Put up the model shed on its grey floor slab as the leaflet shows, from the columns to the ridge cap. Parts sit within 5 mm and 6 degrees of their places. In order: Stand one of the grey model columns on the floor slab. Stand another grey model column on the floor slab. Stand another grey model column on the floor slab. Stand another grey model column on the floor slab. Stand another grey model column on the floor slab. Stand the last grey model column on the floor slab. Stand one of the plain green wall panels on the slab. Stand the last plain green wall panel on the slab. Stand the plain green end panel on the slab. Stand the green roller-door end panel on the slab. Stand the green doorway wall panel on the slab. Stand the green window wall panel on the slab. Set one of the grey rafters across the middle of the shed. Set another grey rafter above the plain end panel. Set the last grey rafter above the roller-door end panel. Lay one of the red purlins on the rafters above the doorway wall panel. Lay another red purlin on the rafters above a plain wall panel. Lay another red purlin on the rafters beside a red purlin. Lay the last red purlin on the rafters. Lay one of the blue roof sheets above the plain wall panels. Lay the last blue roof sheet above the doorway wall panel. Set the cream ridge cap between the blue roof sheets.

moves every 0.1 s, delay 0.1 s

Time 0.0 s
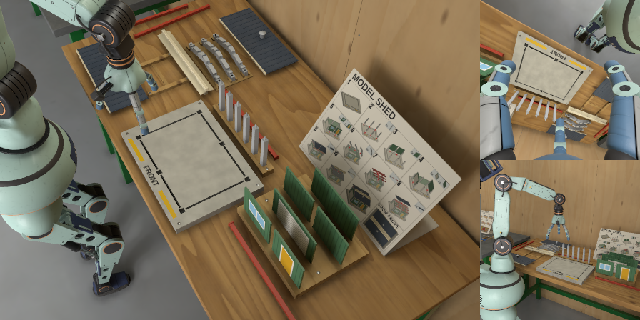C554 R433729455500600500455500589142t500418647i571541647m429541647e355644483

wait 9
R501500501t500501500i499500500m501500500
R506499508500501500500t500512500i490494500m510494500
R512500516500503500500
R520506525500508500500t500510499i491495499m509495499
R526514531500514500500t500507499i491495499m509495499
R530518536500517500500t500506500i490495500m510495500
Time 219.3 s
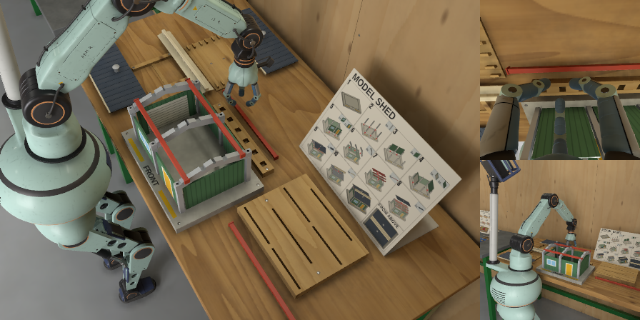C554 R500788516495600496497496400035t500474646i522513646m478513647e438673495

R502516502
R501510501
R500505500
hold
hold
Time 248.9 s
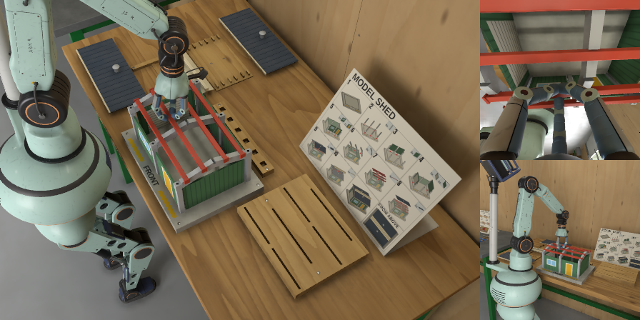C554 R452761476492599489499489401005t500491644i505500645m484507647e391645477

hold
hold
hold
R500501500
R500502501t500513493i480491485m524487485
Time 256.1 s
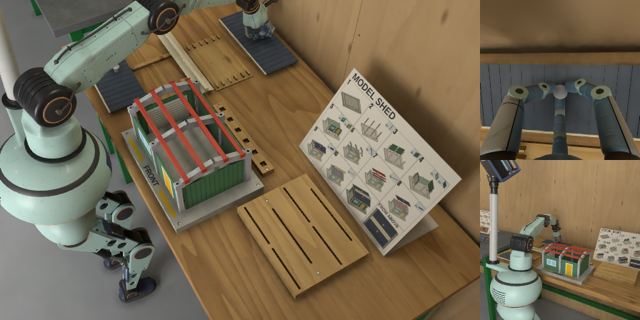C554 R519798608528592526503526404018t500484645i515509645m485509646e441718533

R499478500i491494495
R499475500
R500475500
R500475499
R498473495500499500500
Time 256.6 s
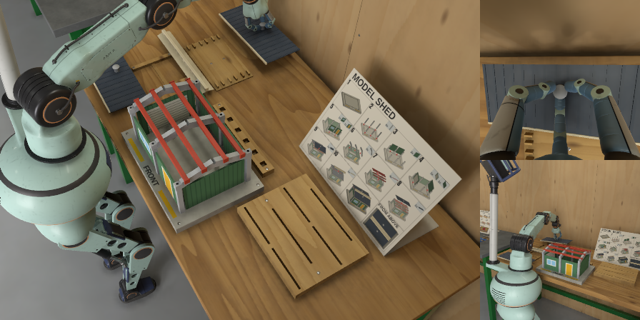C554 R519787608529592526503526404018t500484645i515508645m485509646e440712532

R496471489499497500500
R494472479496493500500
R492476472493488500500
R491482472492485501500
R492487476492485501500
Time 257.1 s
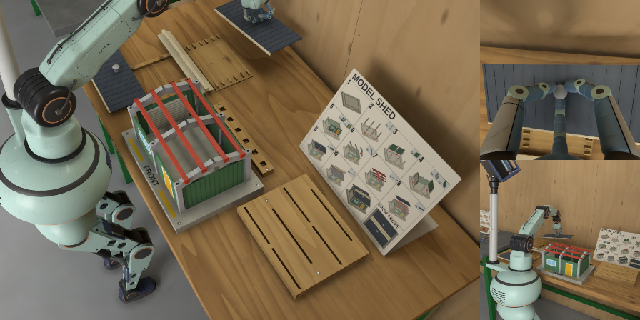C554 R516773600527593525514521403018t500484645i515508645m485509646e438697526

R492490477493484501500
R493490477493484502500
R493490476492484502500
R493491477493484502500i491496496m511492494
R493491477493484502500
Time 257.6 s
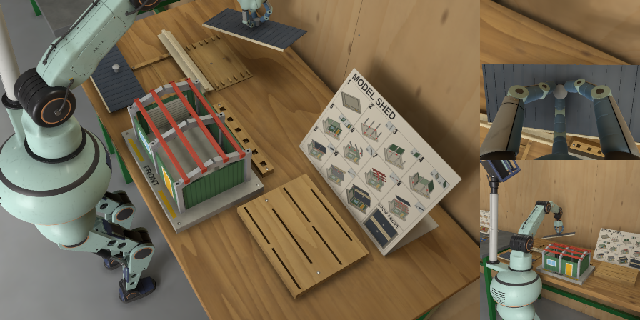C554 R512767587519597518542509410018t500484645i515508645m485509646e436687520

R493490477493484502500
R493490477494484502500
R492491477494484503500
R493490477494483503500
R493491477495483503500
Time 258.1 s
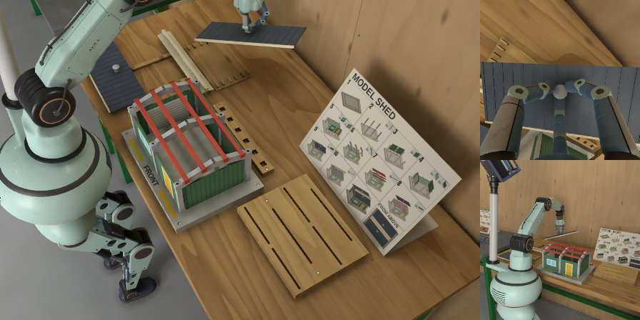C554 R508762574511599512567502426018t500484645i515509645m485508646e434681515

R493491477495483503500
R493491477495484504500
R493490477495483504500
R492491477495483504500
R493491477496484504500
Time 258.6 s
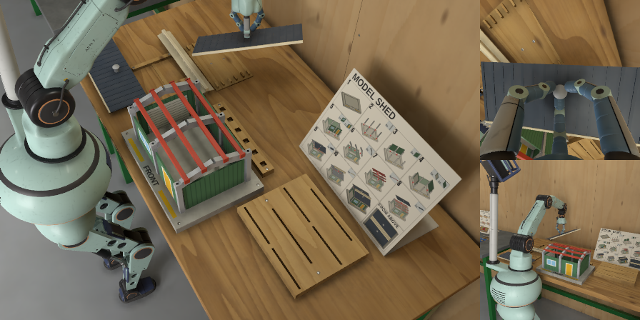C554 R504757561502600505587501451018t500484645i515509645m485508646e433676509

R493490477496484504500
R493491478496483504500
R493491477497483505500
R493491477497483506500
R493491478497484505500
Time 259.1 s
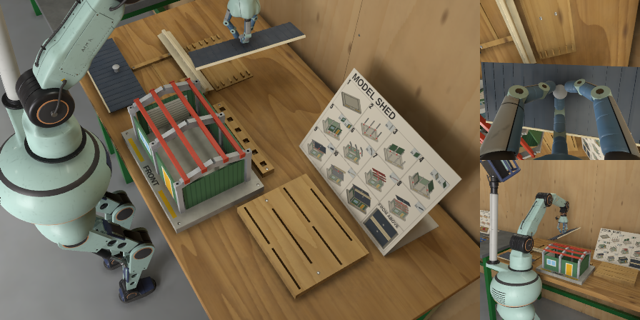C554 R500752549494600499598505481018t500484645i515509645m485508646e431671505

R493491477498484505500
R492491477498484506500
R492490477498483506500
R493491478498483506500
R493491477498483506500
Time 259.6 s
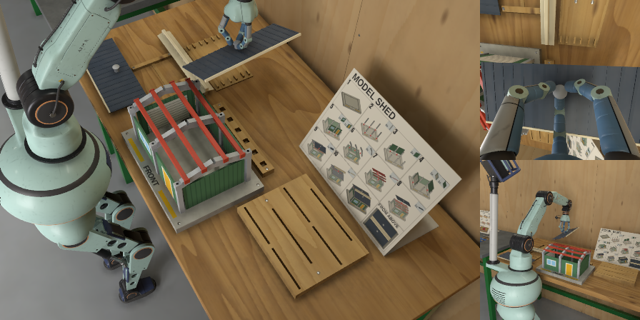C554 R495748536486599492598515511018t500484645i515509645m485508646e430668500

R493491478499484506500
R493490477499484507500i492494496m512493493
R493491477499484507500
R493491478500484507500
R493491477500484507500
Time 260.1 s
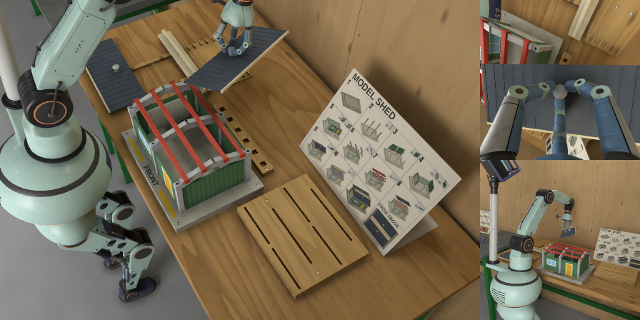C554 R491743523478596485588526540018t500484645i515508645m485508646e428665496

R493491477500484508500
R492491477500484508500
R493491478500485508500
R493491478501485508500i491496496m510492494
R493491477501485508500
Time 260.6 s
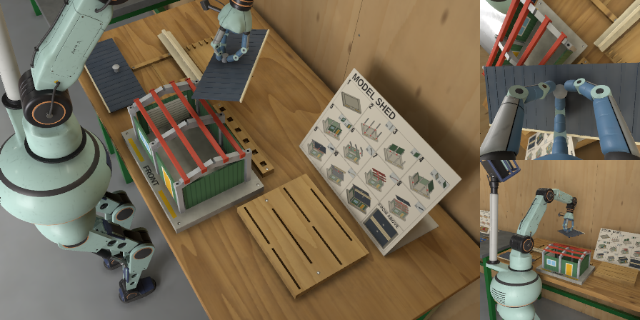C554 R487738511470593479567536564018t500484645i516508645m486509645e427663493

R492491477501485509500
R492491478502485509500
R493491478502485509500
R493491477502485509500
R493492479502486509500
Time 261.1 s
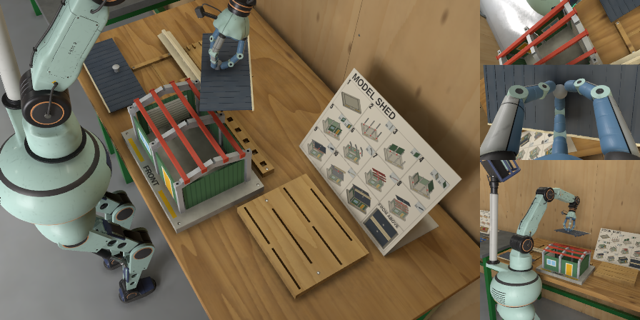C554 R483733498463589472540542581018t500484645i515508645m485508645e426661489

R496495487501492506500
R499498496500497502500
R500500500
hold
hold
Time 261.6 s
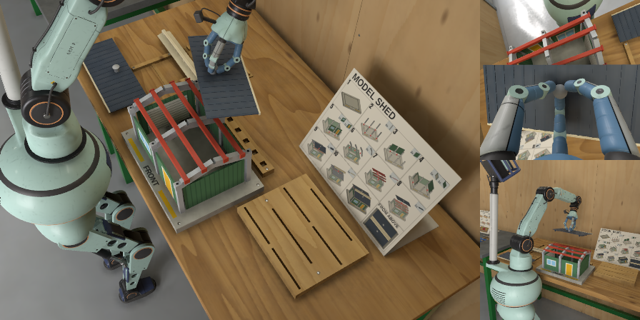C554 R481731492459586469525543587018t500483645i515508645m485508645e425660487

hold
R497497490502494504500
R493495480503488508500
R492498475503486509500
R492503476503486510500
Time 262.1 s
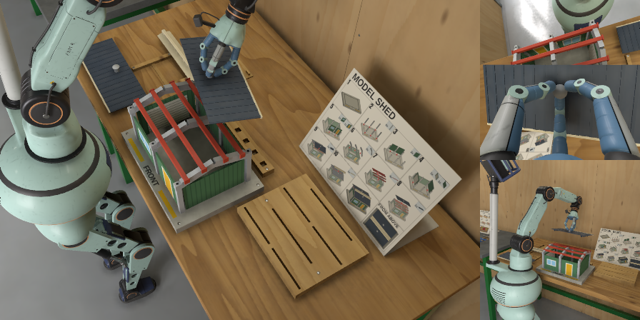C554 R479730487457584467512542590018t500483645i515508645m485508645e425660486

R493513478503487510500
R494522483503490508500
R496528490502493505500
R499529495501496502500
R500523499
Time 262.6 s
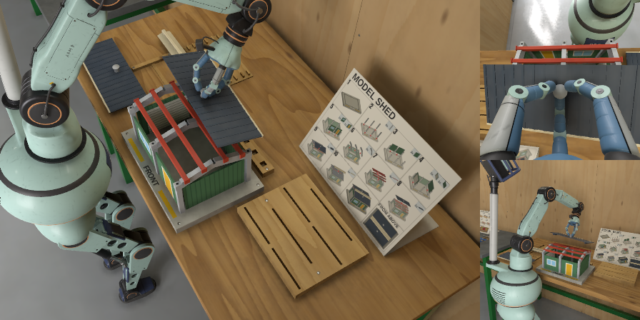C554 R476740477452579462489537592018t500483645i515508645m485508645e426660484

R500514500500500500500
R500506500
hold
hold
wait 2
R497501502499499499500
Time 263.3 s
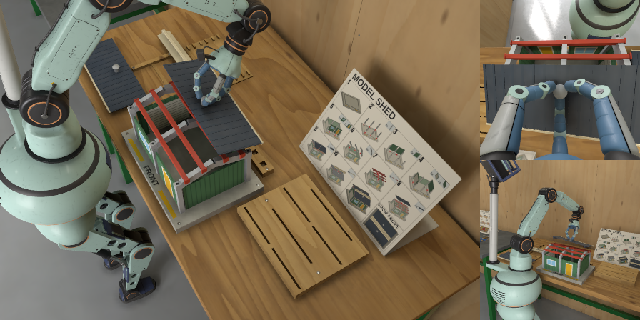C554 R476745477452579462488537592018t500483645i515508645m485508645e428662485

R495504503497497498500
R496513502
R499520501i491497496m510492494
R501518500
R501511500
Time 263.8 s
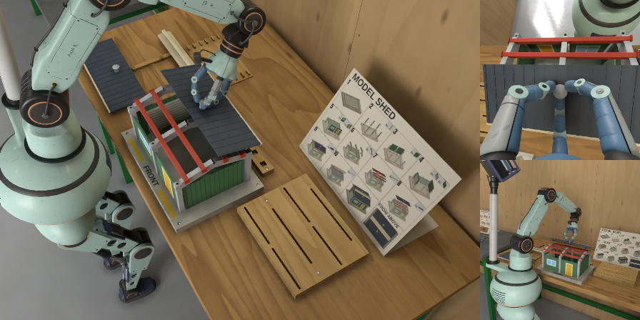C554 R475750478454579459487540591018t500484645i515509645m485508645e428662486

R500507500
R500505500
R501503498
R502501496
hold
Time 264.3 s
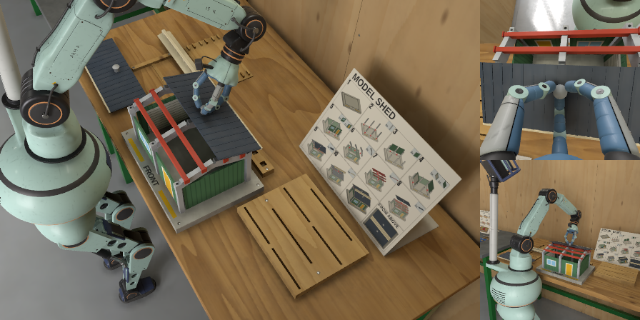C554 R475755478454579459487540591018t500484645i515509645m485508646e430663486

R500500499499500499500i492495496
R500501501498500499500
R500501501498500499500
R500501501
R499500501499500499500
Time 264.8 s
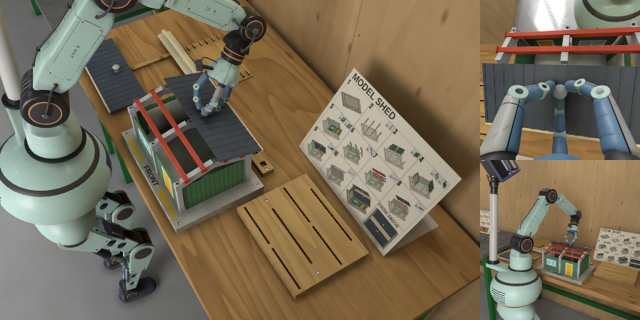C554 R475755477455578457487542590018t500484645i515509645m485508645e430664487

R499500501
hold
hold
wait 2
Rt500504498i496498498m505496497
Rt500499500i499500500m501500500
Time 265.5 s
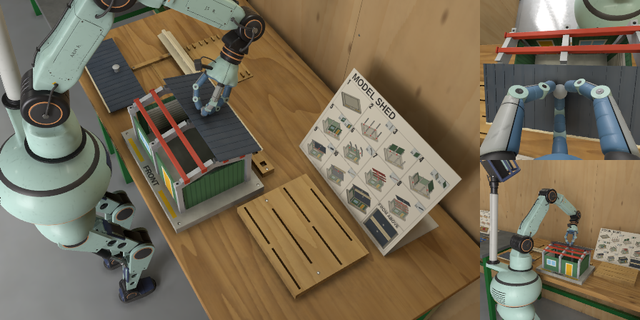C554 R475755477456578456487543589018t500484645i515509645m485508645e430663487

Rt500498500i502501500m498501500
Rt500496500i504502500m497502500
R500500500t500491500i508505500m492504499
Rt500491501i507504501m492505500
Ri505503501m494504501
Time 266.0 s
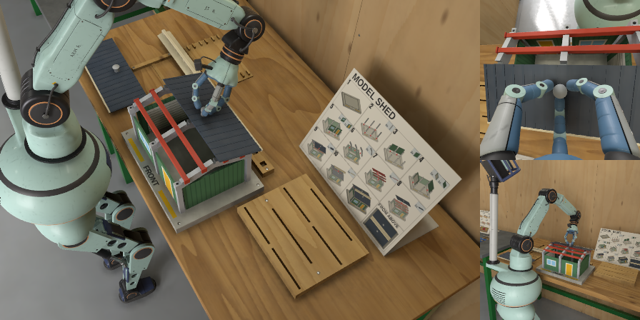C554 R475755477456578456487543589028t500478646i519511645m481510646e430663487

hold
Rm496503502
Rt500499500i501501501m496504502
hold
Rm495504502
Rm494505502
R502498502
R504494504m494505503
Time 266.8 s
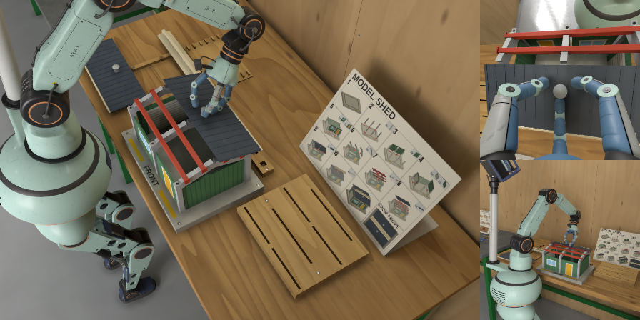C554 R475755477456578456487543590040t500471646i525515647m477513646e430663487

R504490504m495504502
R502488502m501499500
R501485501m503497499
R500481500
R500480500m502498499
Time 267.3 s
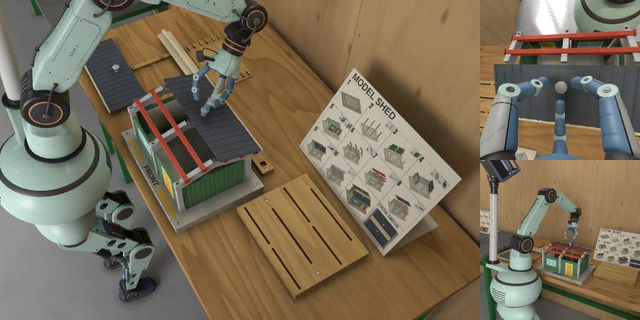C554 R477748479456578456487543590043t500471646i525515647m474515647e429663487

R500483500
R500490500
R500496500
R500499500
hold
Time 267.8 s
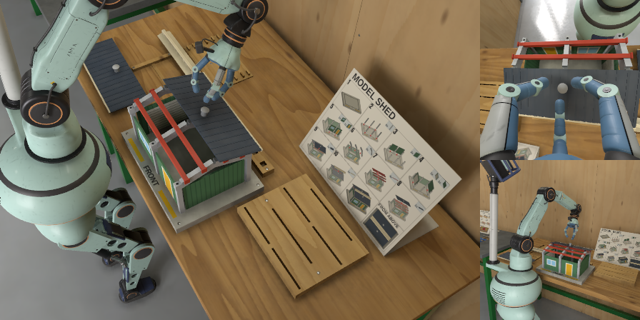C554 R477742479456578456487543590042t500471646i525515647m475514647e427661486

hold
B496502500
B485507501
B470513501
B459517502
B456518502
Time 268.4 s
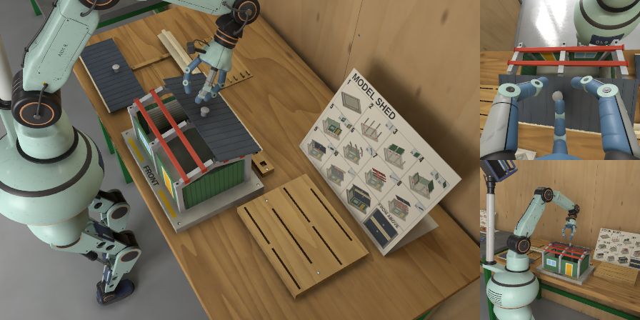C554 R468743478455578456487543589042t500471646i525515647m475514647e420661486

B462516502
B474511501
hold
hold
hold
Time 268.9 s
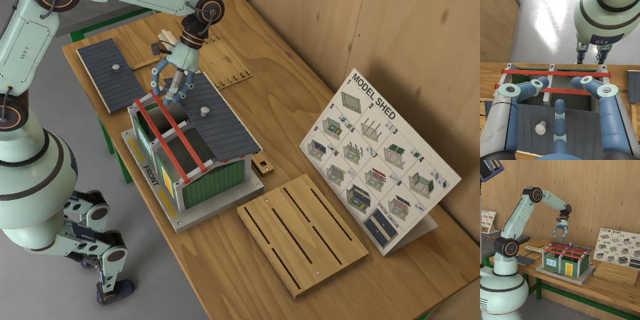C554 R451742476457579456487543589042t500471646i525515647m475514647e402661484

hold
hold
hold
hold
R500500501
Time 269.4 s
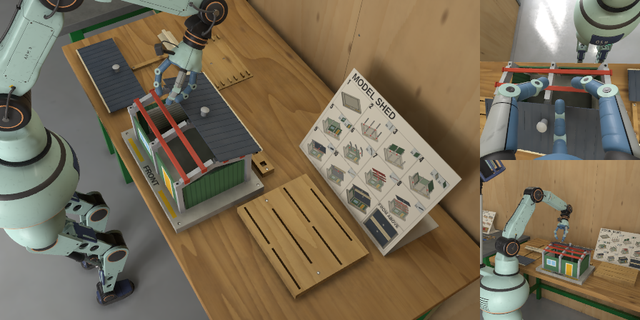C554 R452742476456578456487543589042t500471646i525515647m475514647e402661484

R495499508499502499500
R489499515498504497500
R486502520497508494500
R486506520496512491500
R488507518496514490500
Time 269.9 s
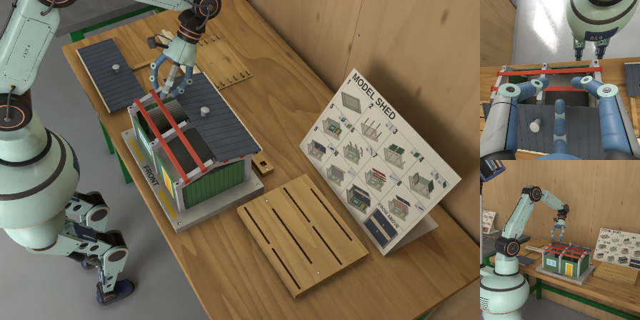C554 R448743483458580457498547588042t500471646i525515647m475514647e400659485

R489507516496514491500
R489507515496514491500
R490507515496514491500
R490507515497515491500
R490507514497515491500
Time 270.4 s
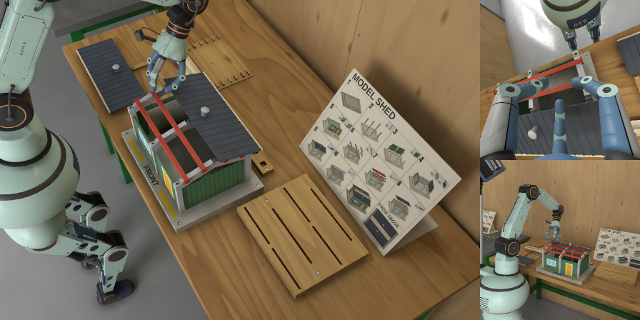C554 R442747492461583461529551581042t500471646i525515647m475514647e395657487

R490506515497514491500
R490507515497514491500
R490507515497515491500
R489507515497515492500
R489507514497515492500
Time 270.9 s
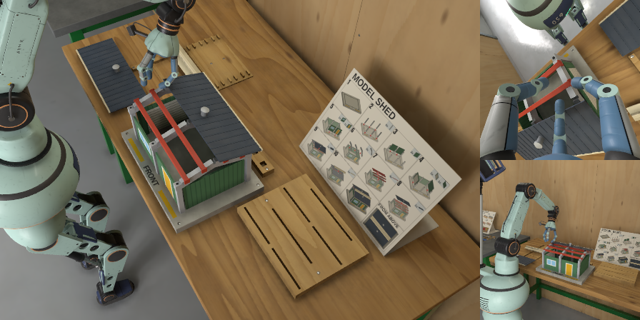C554 R436751500466587466558549565042t500471646i525515647m475514647e390655487

R490507515497515492500
R490507515498515492500
R490507515498515492500
R489507514498516492500
R489507515498516492500
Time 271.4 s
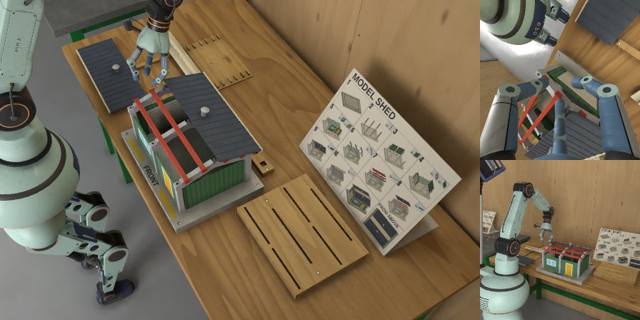C554 R431755508470590470580541543042t500471646i525515647m475514647e387653488

R489507515498516493500
R490507515498515493500
R490507514498515493500
R490507514499516493500
R490507515499516493500
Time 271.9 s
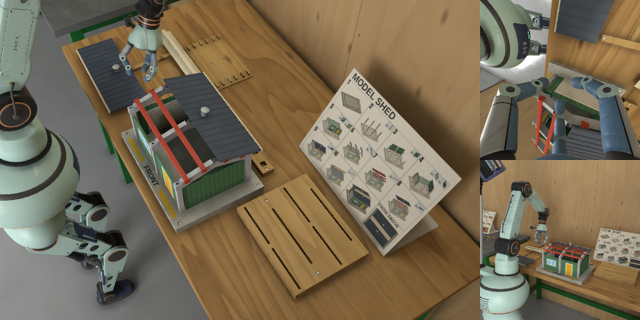C554 R425759516474593474594530515042t500471646i525515647m475514647e384652489

R489507515499516494500
R489507515499516494500
R489507515499516494500
R489507515499517494500
R490507515500517494500
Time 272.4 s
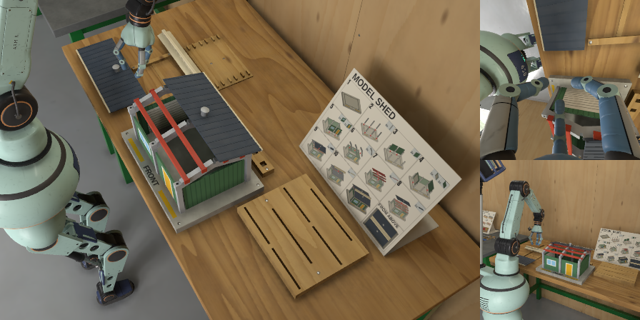C554 R419763524478595479597519485042t500471646i525515647m475514647e381652491

R490507515500516494500
R489507514500516494500
R489507514500516494500
R489507515500517495500
R490507515500517495500
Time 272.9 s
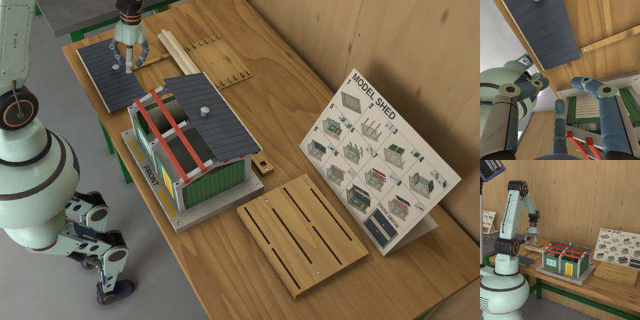C554 R414767532484597484589508455042t500471646i525515647m475514647e379651492

R490507515500516495500
R489507515500517495500
R489508515501517495500
R489508515501517495500
R490507515501517496500
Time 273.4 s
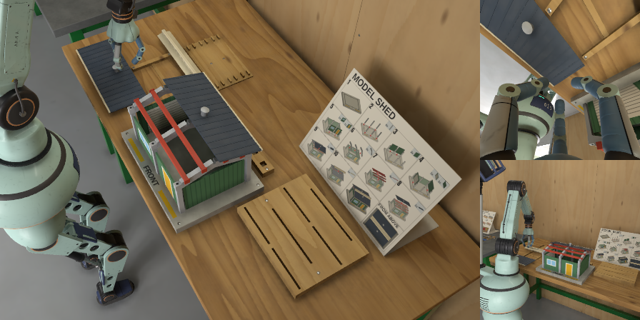C554 R408771540488599488571500430042t500471646i525515647m475514647e378652495

R490507515501516496500
R489507515502516496500
R489507514502517496500
R489507514502517496500
R490508515502517497500
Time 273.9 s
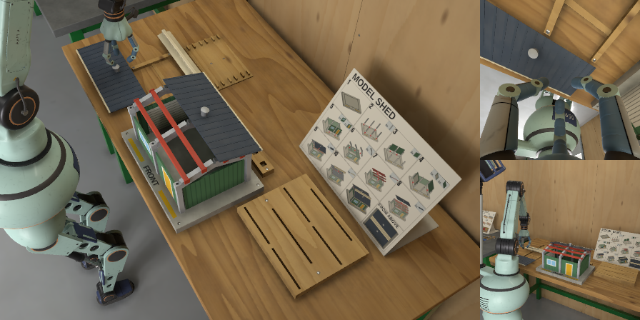C554 R402775548493600493545497411042t500471646i525515647m475514647e376652498

R490508515502517497500
R489508515502517497500
R489509515502517497500
R489512516502517497500
R488516517503516497500
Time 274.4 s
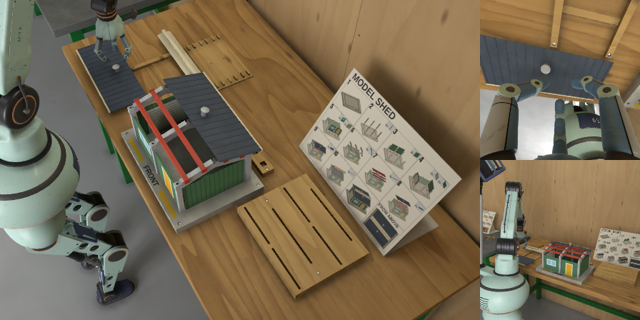C554 R397779556497600497515498401042t500471646i525515647m475514647e375654502

R489520516502512498500
R491522513501507499500
R495519508
R499513503501501500500
R500507500
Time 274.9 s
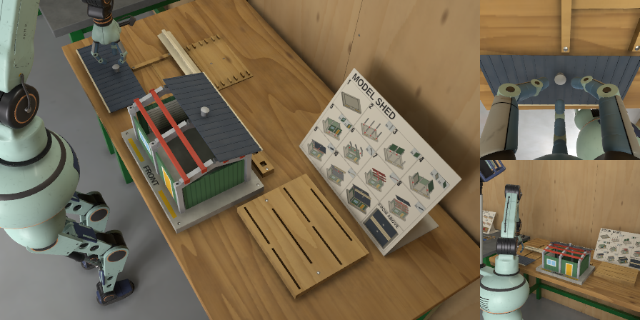C554 R392789563500600500499500400042t500471646i525515647m475514647e376659511

hold
hold
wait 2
R500505499
R500511499
R500517499
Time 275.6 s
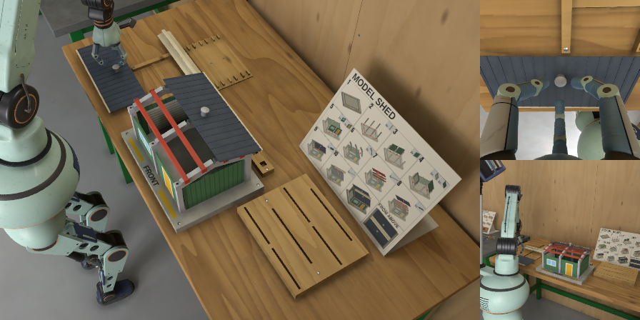C554 R392791563500600500498500400042t500471646i525515647m475514647e377660513

R500519500
R500516500
R500510500
hold
hold
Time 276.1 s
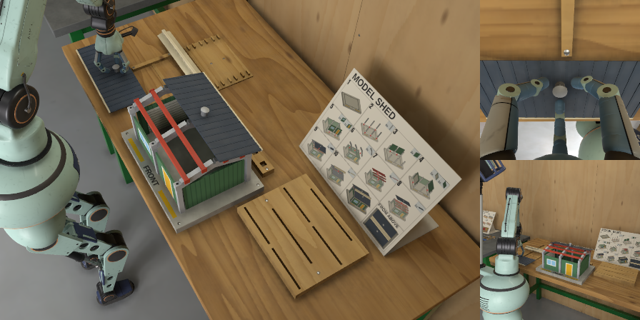C554 R392799563500600500499500400042t500471646i525515647m475514647e379664518

hold
Rt500512500i489493500m511494500
hold
Rt500512500i488493500m511494500
Rt500502499i496498498m503498498
